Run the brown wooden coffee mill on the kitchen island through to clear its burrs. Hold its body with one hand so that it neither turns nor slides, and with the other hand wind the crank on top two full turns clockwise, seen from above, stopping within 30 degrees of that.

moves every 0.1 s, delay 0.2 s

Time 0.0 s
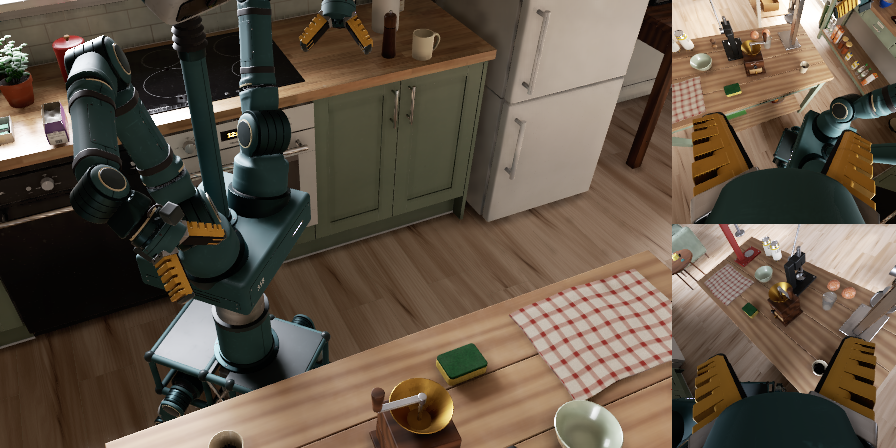C542 R447682428574564483472507404087e390643518 L499652552492568427401500511087e449652644

hold
R502501499 L503504496500499502500
R505504497500499500500 L507511490500497505500
R510507494499498500500 L512520482501495508500
R514510492499498500500 L516528476501494510500
R517512491499497500500 L519534471501494511500
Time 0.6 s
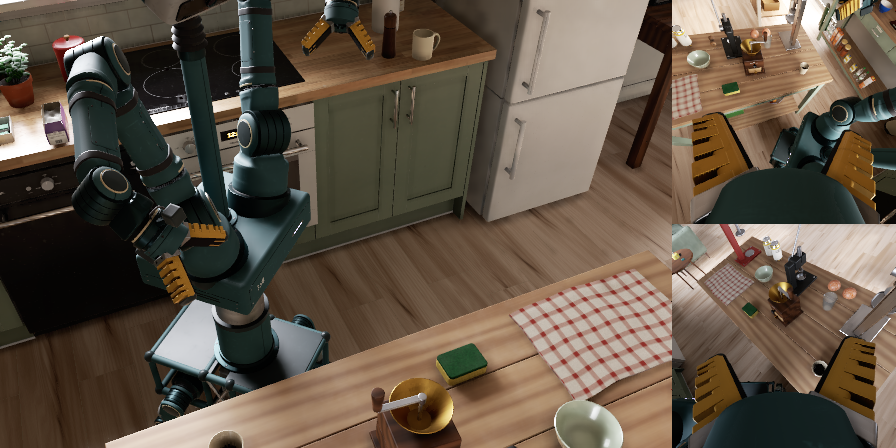C542 R449684427575564483473507404087e391643516 L502656548490567427400493507087e451650641

R518513490 L521536469500493512500
R519513490500498499500 L522537468500493512500
R519513490499497499500 L522537467500493511500
R518513490499497500500 L522539466501493511500
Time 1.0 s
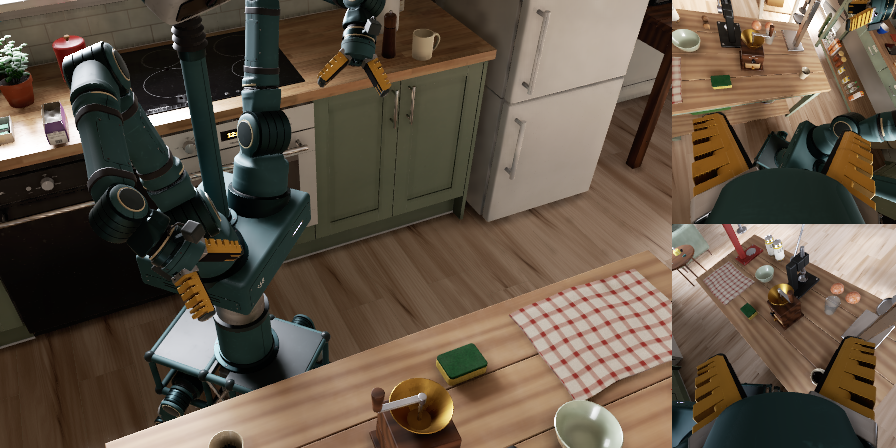C542 R457689423575564485476506403087e393642509 L510671535486566426403476498087e459646632

R518513489499498500500 L522538467501493511500
R519513490499498500500 L521538468500493511500
R519513491499497500500 L521537467500493511500
R519513491 L521538466500493511500
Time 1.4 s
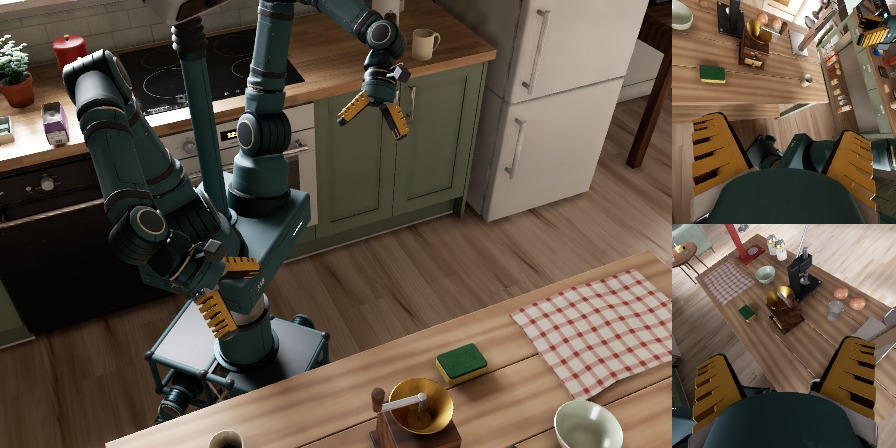C542 R464695419576564488480505402087e396642500 L519687521482564426409461488087e471643619

R518514490500498499485 L521538466500493511485
R519514491499497499500 L521539466500493511500
R519514491 L521538466500493511500
R519513492499498500500 L520537466500493511500
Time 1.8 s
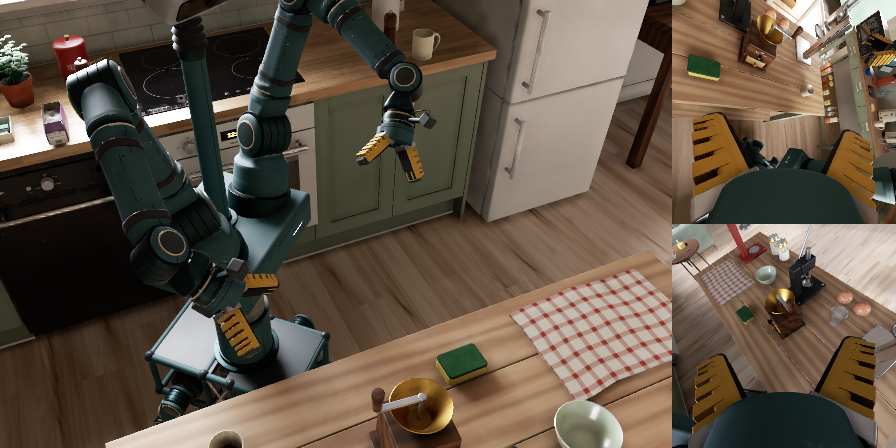C542 R472700415577563490484504401084e400642492 L528703507479562424418446479087e485644603

R519513492499498500500 L519537466500493511500
R519514492499497500500 L519538466501493511500
R519514492 L519537466501493511500
R518514493500498499500 L518537465500493511500
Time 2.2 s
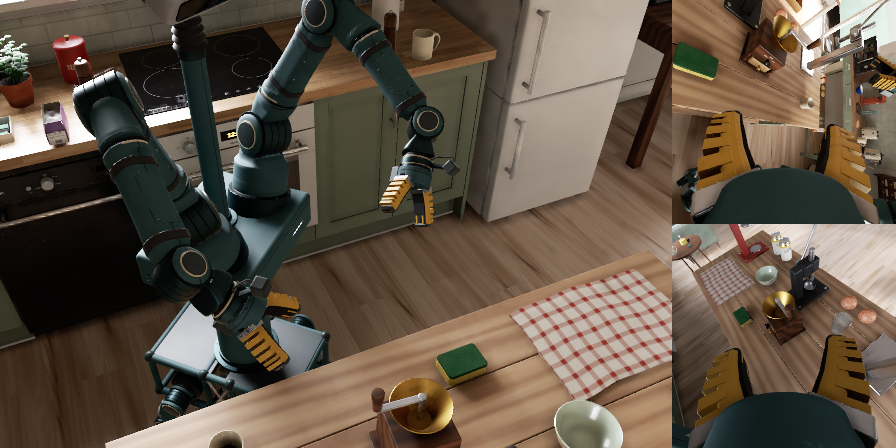C542 R481706411577563492487503401073e405643484 L536719493476559423430434471073e499650587

R518514494499497499500 L518537465500493510500
R519514494499497499500 L517538464500493511500
R520514494499498500500 L516538463500493511500
R520514494499498500500 L515538463500493511500
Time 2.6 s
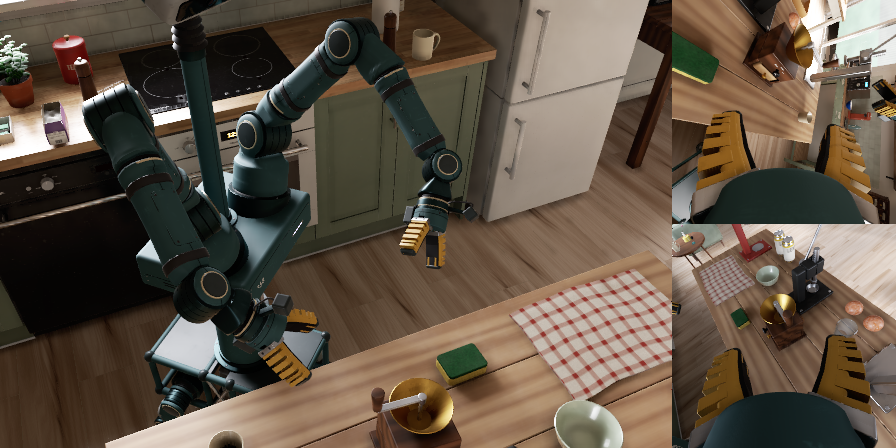C542 R489712409578562495491502400073e411645476 L544735478474556421445425464073e511662572

R519514495499498500500 L514537463500493511500
R519515496499497500500 L513538462500493511500
R519515496 L511538462500493511500
R519515497500498499500 L508537462500493511500
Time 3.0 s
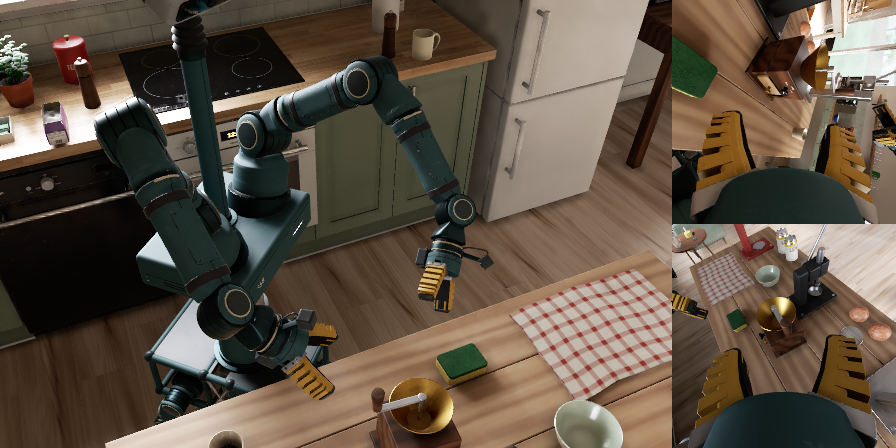C542 R497718406578563497495501400073e417648470 L549751463473552419462417459073e520678557

R518513498499497499500 L504533465500493511500
R515511499 L501527470500493510500
R511509499499498500500 L499520476499494509500
R506505500 L498511485499496506500
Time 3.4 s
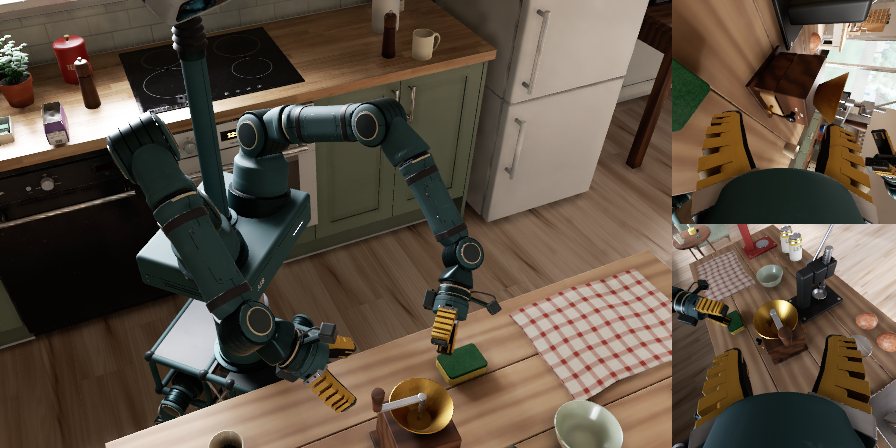C542 R504724405579562499498500400073e422651464 L552766449473549417480413455073e523696545

L498504493
hold
R500500500
R500500500500500500489
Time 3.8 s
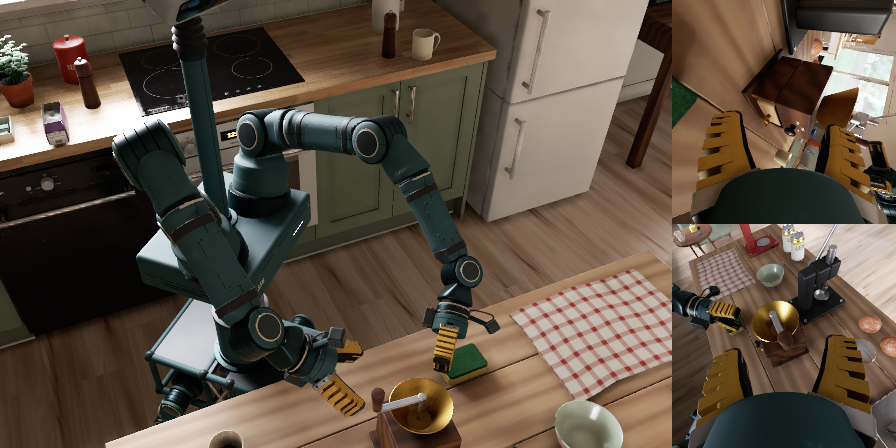C542 R506725405579562499499500400073e423652463 L551769444473547416486412455073e523700543

R504502500 L498501496
R509506501500500500483 L495502489
R518513500 L492505480
R525519499500500500475 L492508475
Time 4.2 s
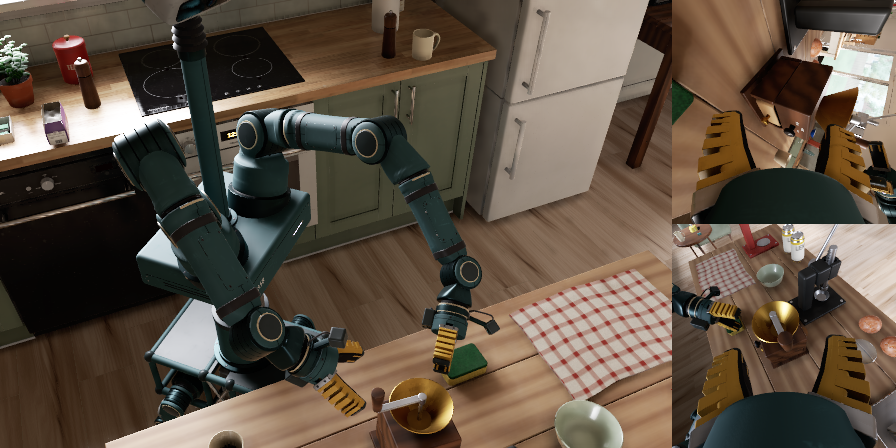C542 R508726406579562499499500400069e425652462 L550770443473547416486412456073e522701542

R529522500 L491510473
R528522500500500499460 L493509476
R525519501500500499460 L493507480500500499500
R520516500500500500468 L496505487500499499483
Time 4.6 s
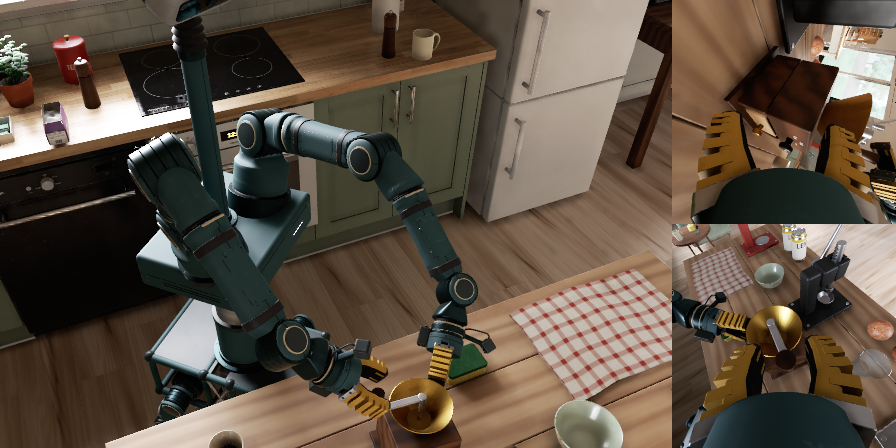C542 R519735405579562500500500400032e432658456 L546773432473547416486412455073e519709534

R515511500 L497508492
R509507501 L500514498
R505504500 L500514501
L500512501
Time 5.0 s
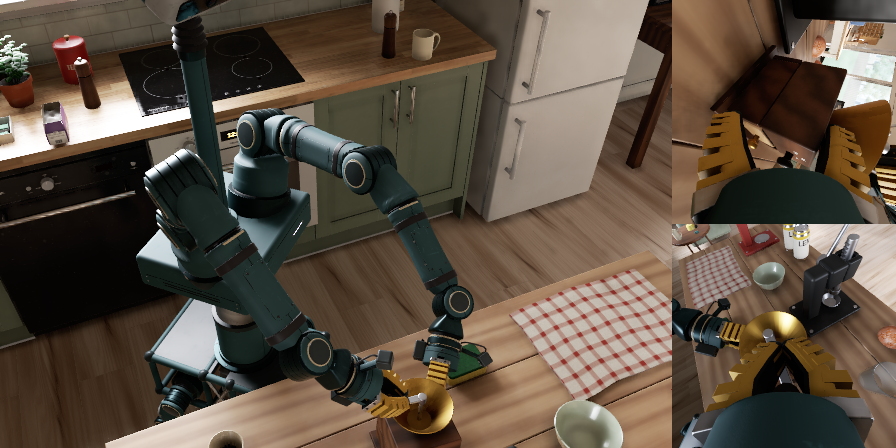C542 R526740406579562500500500400000e437661453 L545776428474546415485411456075e517713531

hold
hold
hold
hold
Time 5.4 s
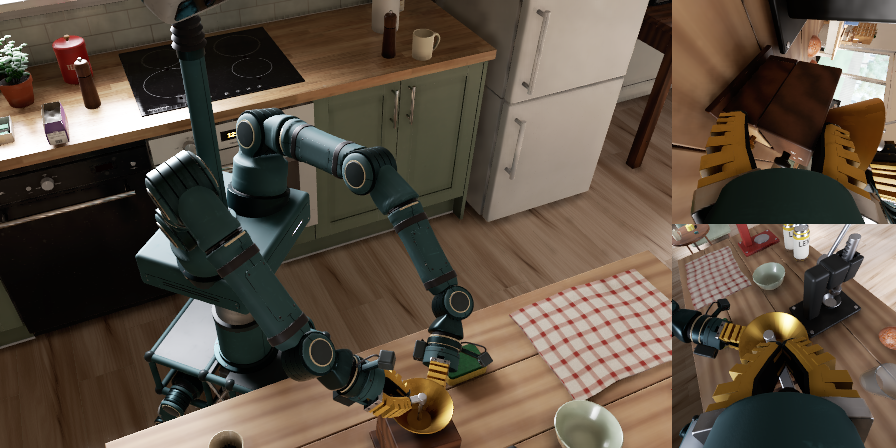C542 R526740406579561500500500400000e438662453 L545774428474544414486410458067e518713532

hold
hold
R503502497
hold
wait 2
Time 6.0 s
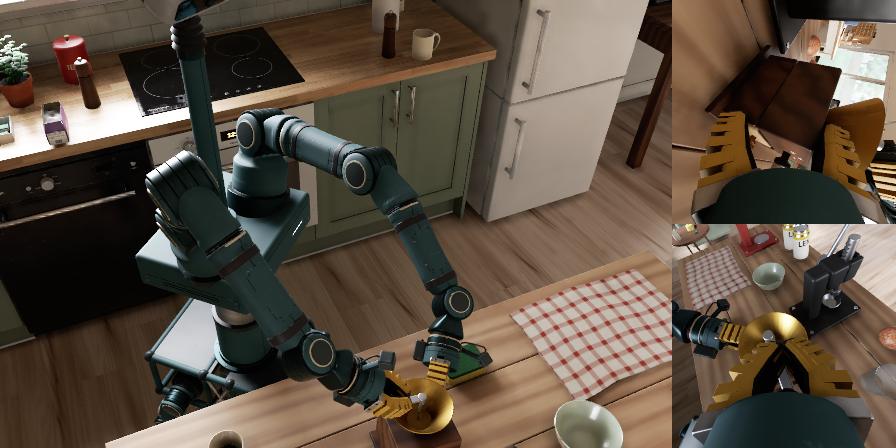C542 R526740405579561500500500400000e438662453 L545774428474544414486410458067e518713532

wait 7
R497502509
R493502520
R498501530
R507501535
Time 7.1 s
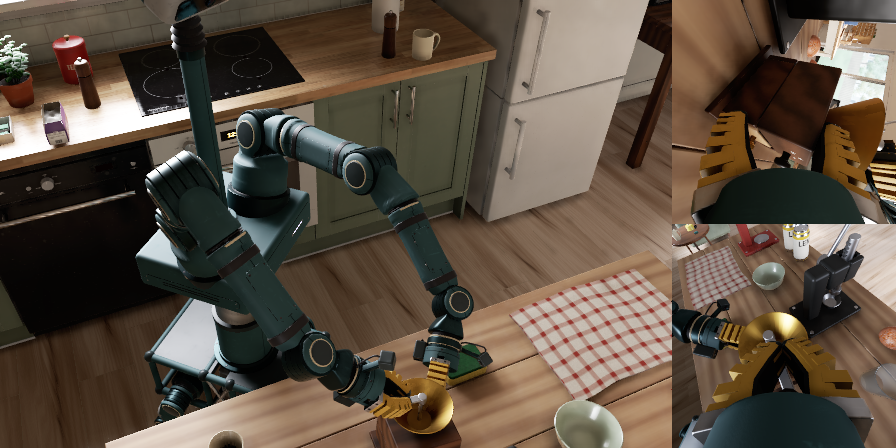C542 R524740410579561500500500400000e436660454 L545774428474544414486410458067e518713532

R519502539
R528502537 L501518503
R537502533
R542501525
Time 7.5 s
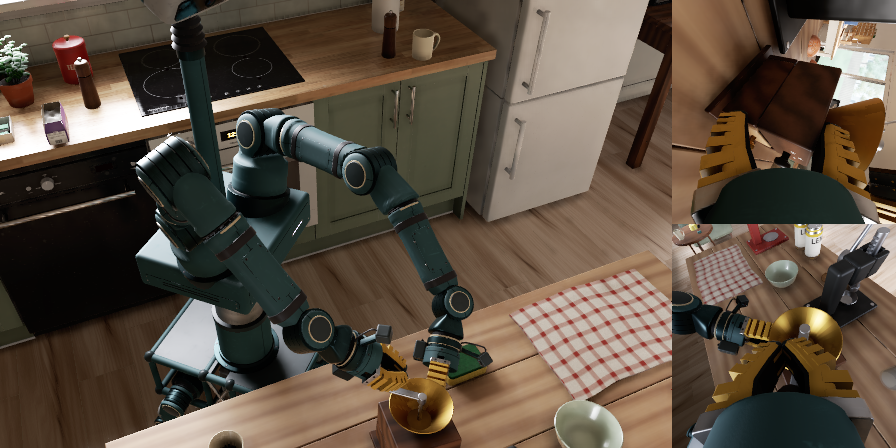C542 R528740423579561500500500400000e435657458 L545774428474544414486410458066e518714532

R546501516
R548502507
R549502496
R547502487
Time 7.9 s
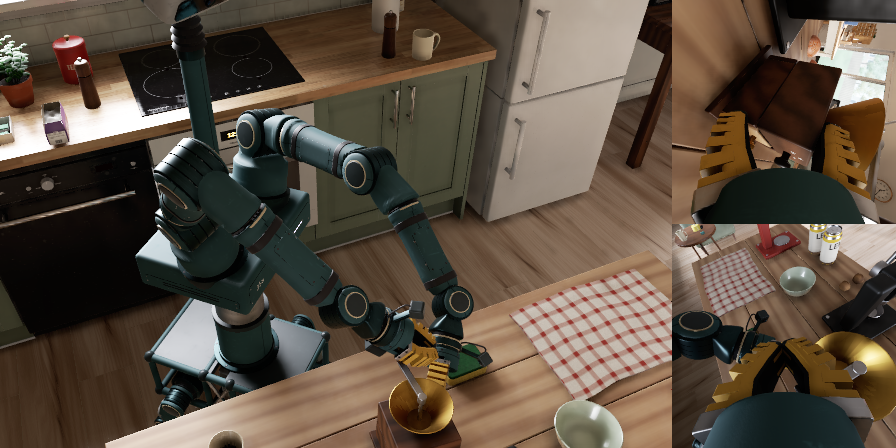C542 R545740433579561500500500400000e446661458 L545774428474544414486410458066e518713532

R541502477
R535502470
R528502462
R519502457
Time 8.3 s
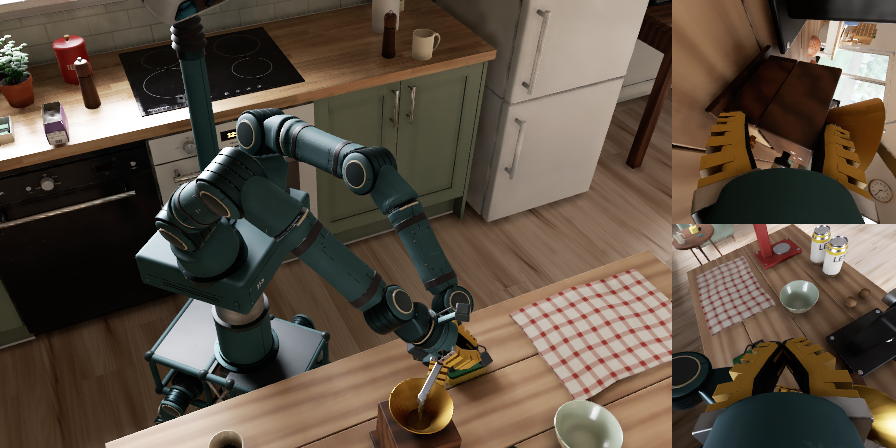C542 R563740427579562500500500400000e462668459 L545774428474544414486410458067e518713532

R508502454
R497503451500501500500
R485502452
R477502456
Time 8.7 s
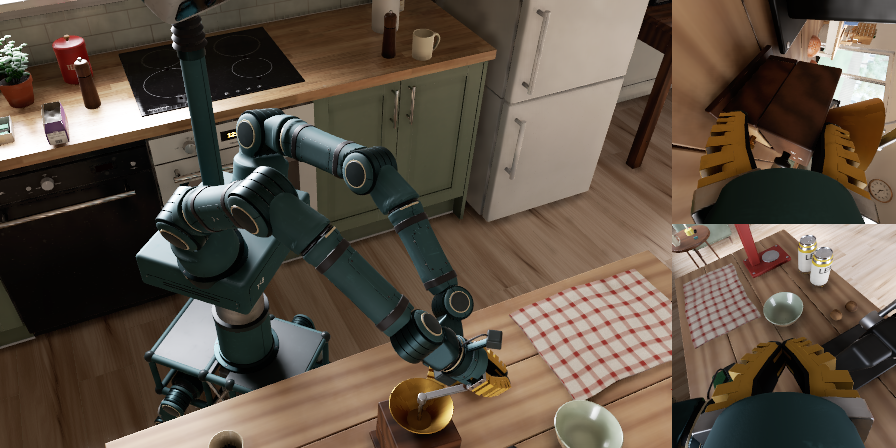C542 R569740411578562500500500400000e470677456 L545774428474544414486410458067e518713532

R469502463
R463502469
R459502479
R456501487
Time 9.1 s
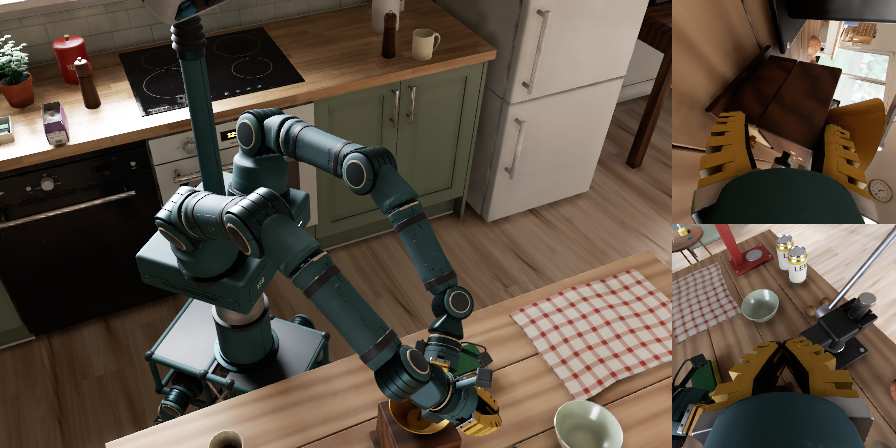C542 R558741394579562499499500400000e464679449 L545774428474544414486410458067e518713532

R454501497
R456501507
R460501518
R467501528
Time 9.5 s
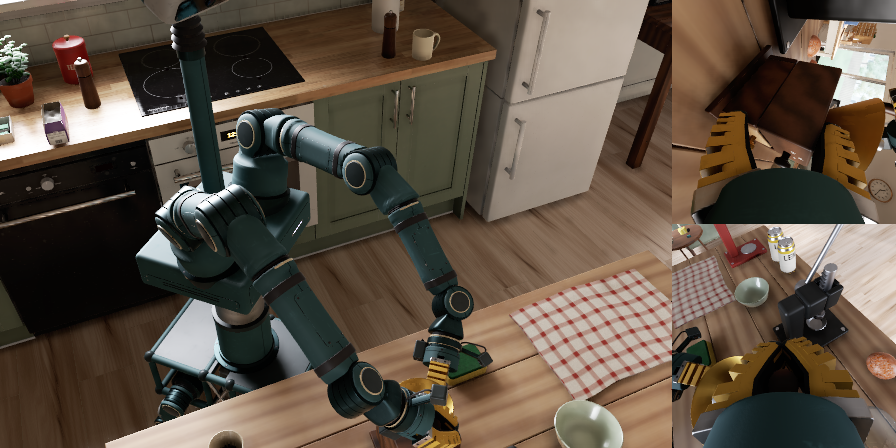C542 R539741390579562499498500400000e450671448 L545774428474544414486410458067e518713532

R476501536
R485502541
R495502546
R503501546
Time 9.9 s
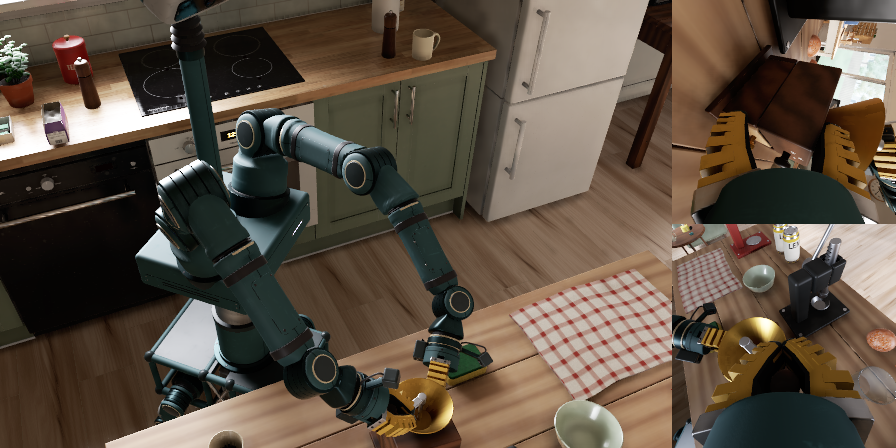C542 R525740401579561499499500400000e439661454 L545774428473544414486410458067e518713532

R513501544
R522502541
R533502537
R539502531
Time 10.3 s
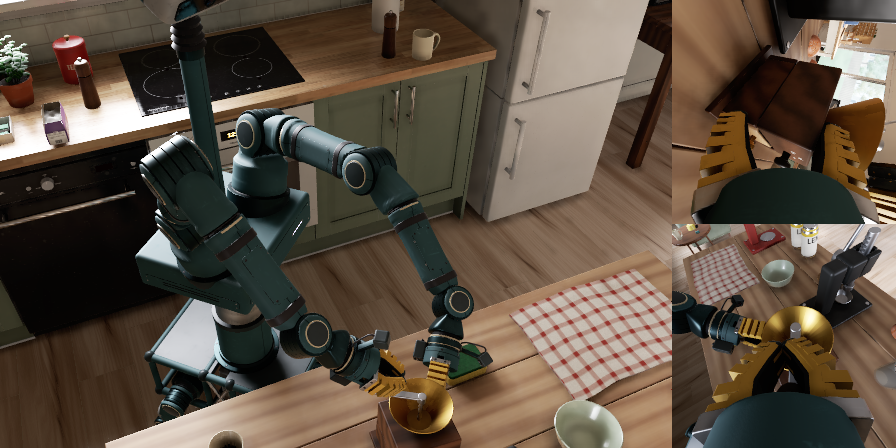C542 R526740420579561499499500400000e436656459 L545774428474544414486410458067e518713532

R544502521
R547501512
R549502503
R548502493
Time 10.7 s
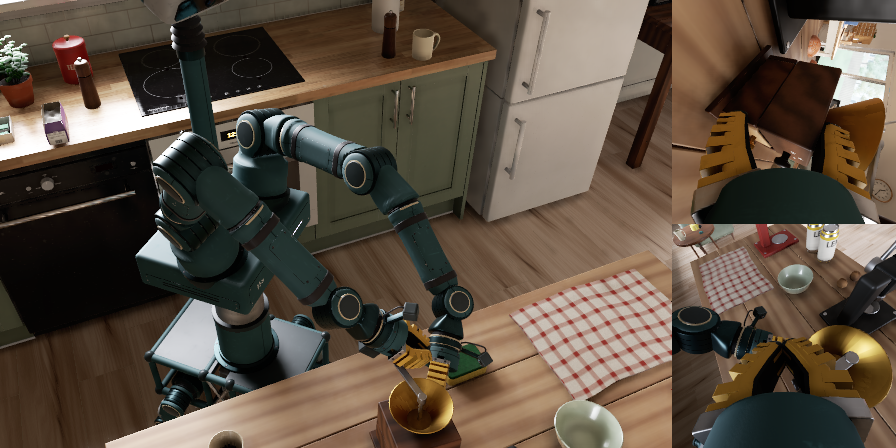C542 R542740432579562499499500400000e445659459 L545774428474544414486410458067e518713532

R544503482
R540502473
R532502466
R524502460
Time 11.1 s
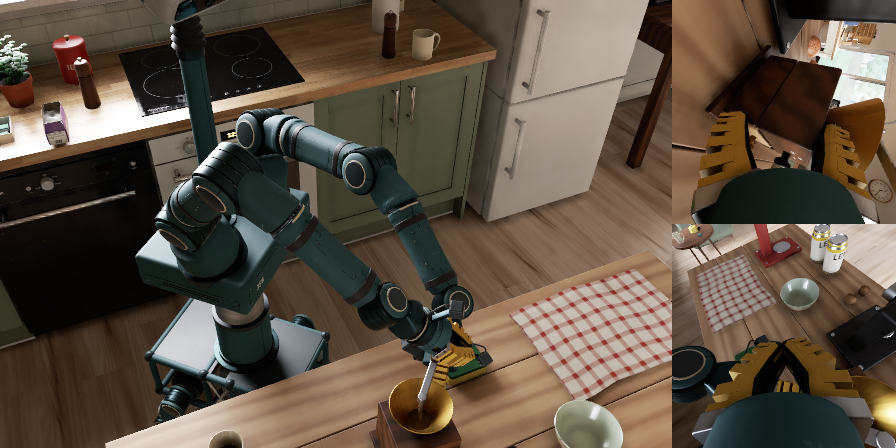C542 R561740429578562499499500400000e461666461 L545774428474544414486410458067e518713532

R514503456
R504503453
R491503451
R482502453
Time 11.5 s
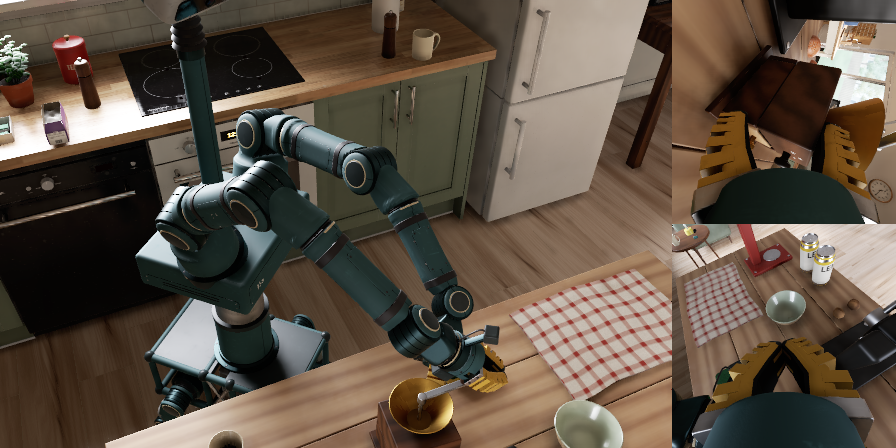C542 R570740414578562500499500400000e470676458 L545774428474544414486410458067e518713532

R473502458
R467502465
R461501473
R457501482
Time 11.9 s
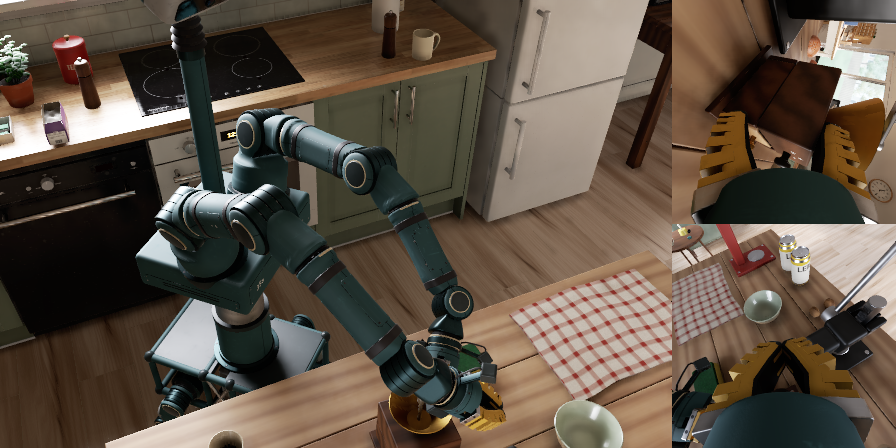C542 R561740396578562499499500400000e466679451 L545774428474544414486410458067e518713532

R455501492
R455502501
R458502511
R463502521
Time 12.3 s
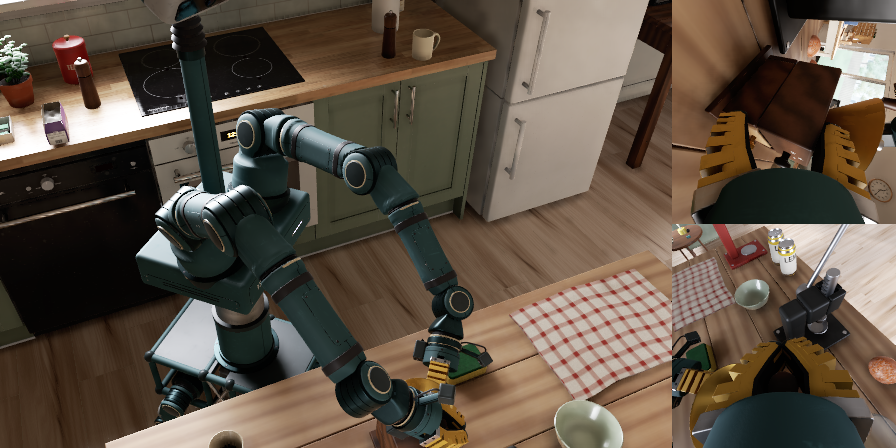C542 R540740390579562499498500400000e453672448 L545774428474544414486410458067e518713532

R471501530
R480501533
R488501531
R495502524
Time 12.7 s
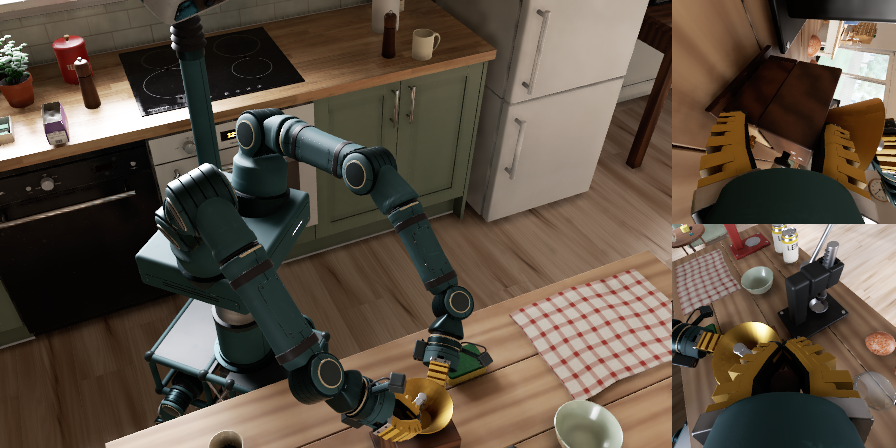C542 R526740399579561499499500400000e441663453 L545774428473544414486410458067e518713532

R499502513
hold
hold
hold
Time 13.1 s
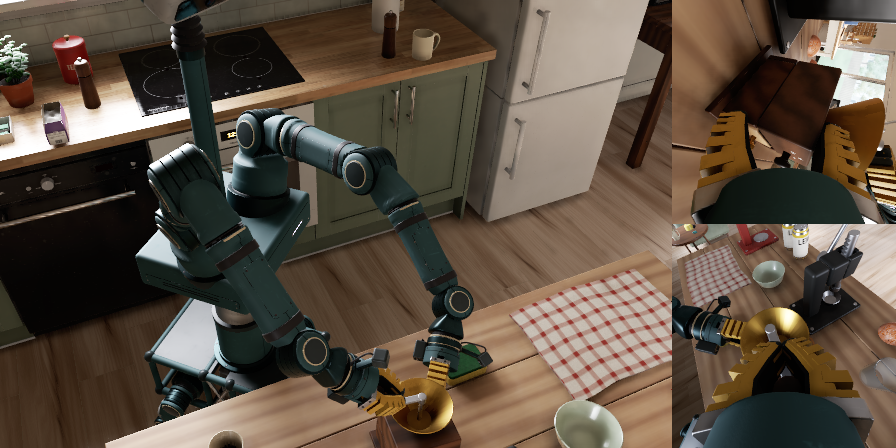C542 R523740407579562499499500400000e438660455 L545774428474544414486410458067e518713532

hold
hold
hold
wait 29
R502501499500500500538 L501511502504500500510
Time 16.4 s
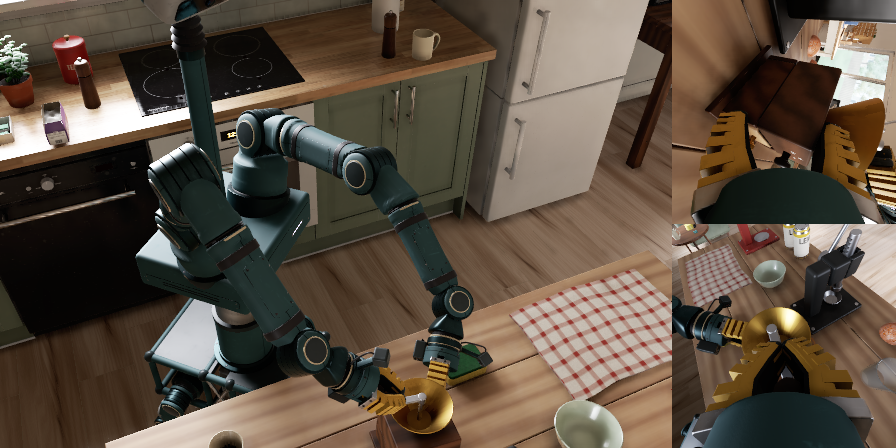C542 R524740407579562499499500400000e438660455 L545774428474544414486410458067e518713532

R502500499500500500540 L501506502504500500514
R502500499500500500540 L501506502
R501500499500500500538
hold
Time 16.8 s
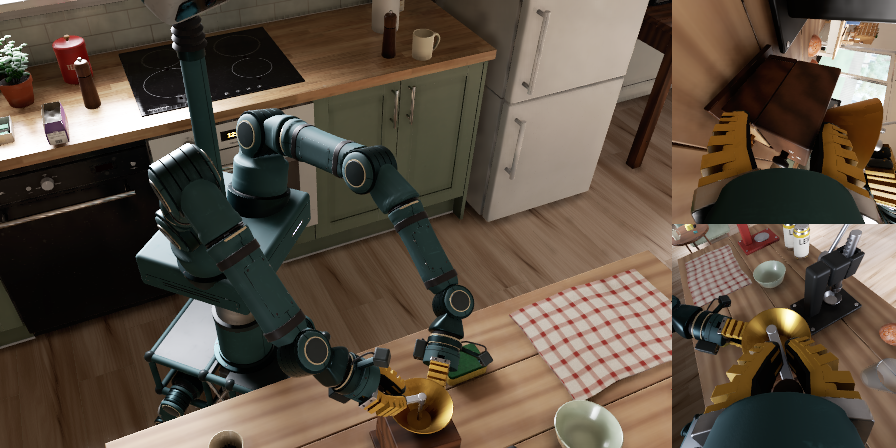C542 R524740407579562499499500400028e438660456 L545776428473546415486411456077e518713532

R498498500500500500540 L499499501
R495491500500500500540 L502497507e500492502
R490483500500500500526 L505494515500500500508
R478472501 L509488526
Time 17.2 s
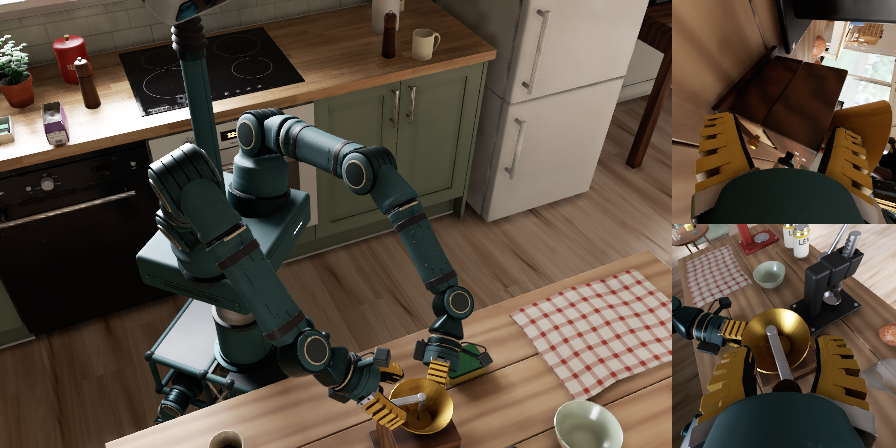C542 R523739407579562499499500400083e438659456 L546776429473547416486412455079e517712532

R468465501 L511484535
R462462500 L513478541
R461463500 L513473541
R463467500 L512469536
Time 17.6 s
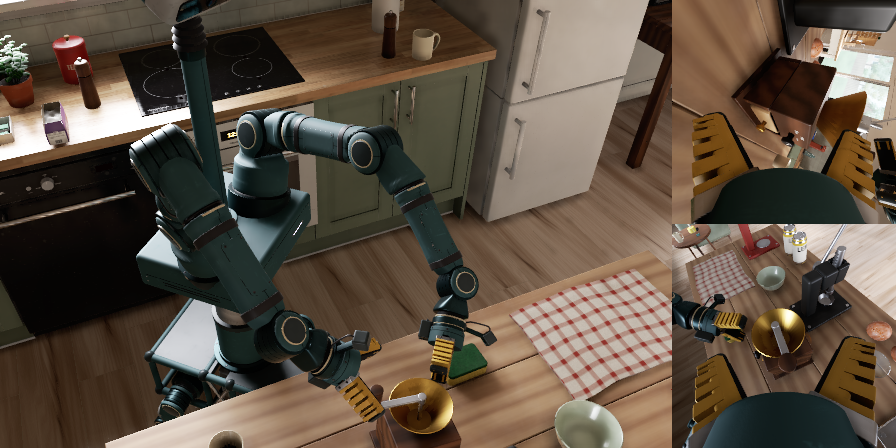C542 R511725407579562499499500400087e427652464 L550769443474547415486412455087e522700542

R465471500 L510467531
R472479500 L508472524
R480486500 L506478516
R491494499 L503489507
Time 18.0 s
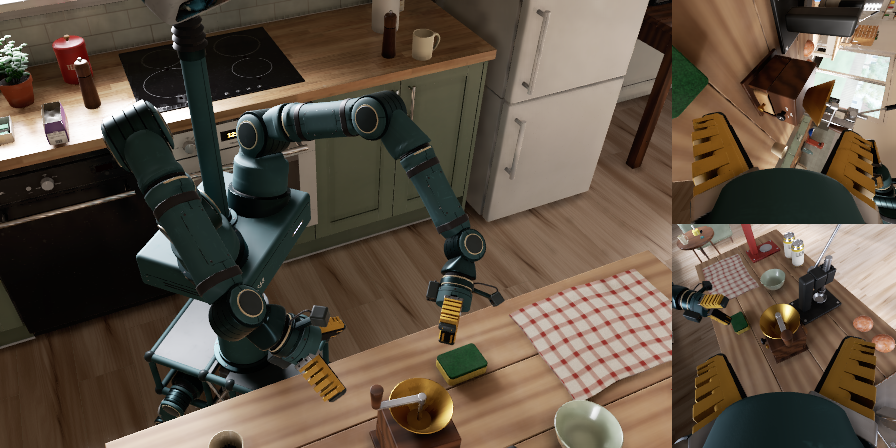C542 R497713407579561499499500400087e416647471 L554756456474547415486412456087e522687552

hold
R500500499
hold
hold
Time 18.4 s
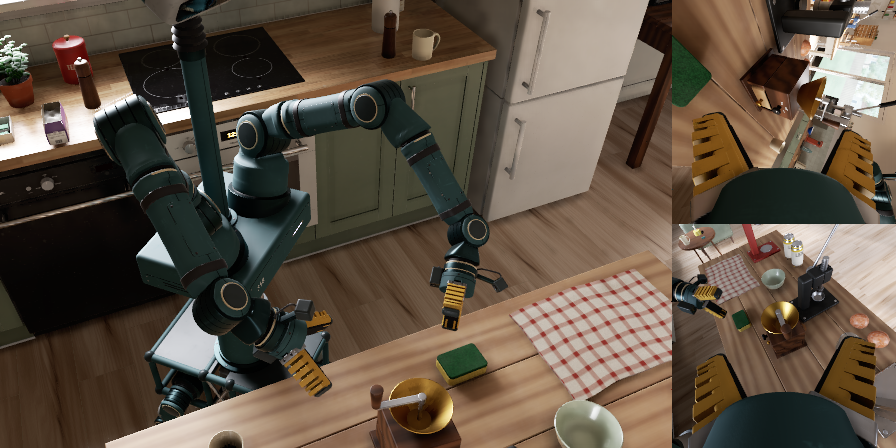C542 R495711407579562499499500400087e415647472 L555753458474547416486412455087e522685554

hold
R500500501
R499499501 L500500500
R499499501
hold
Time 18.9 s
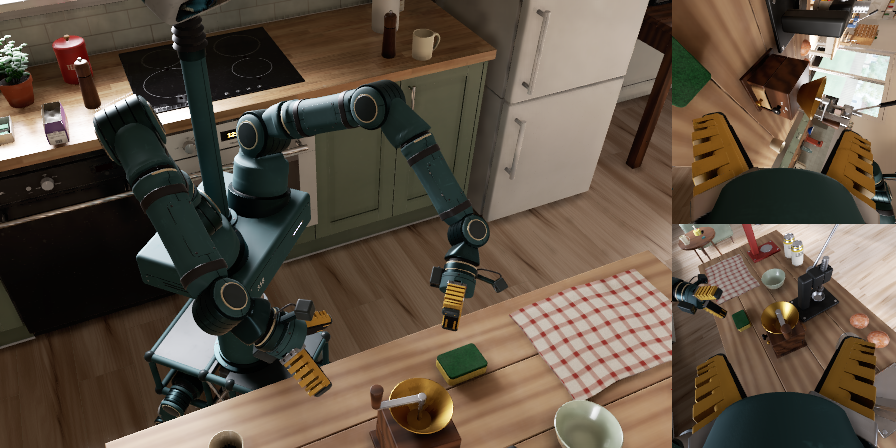C542 R494711407579562499499500400087e414647473 L555753458474547416486412455087e522685554

hold
hold
hold
hold
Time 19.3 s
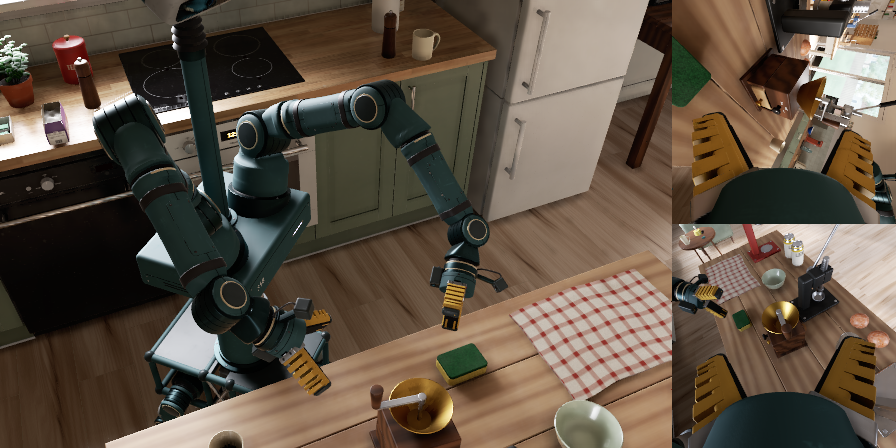C542 R494711407579562499499500400087e414647473 L555753458474547416486412455087e522685554

hold
hold
hold
hold
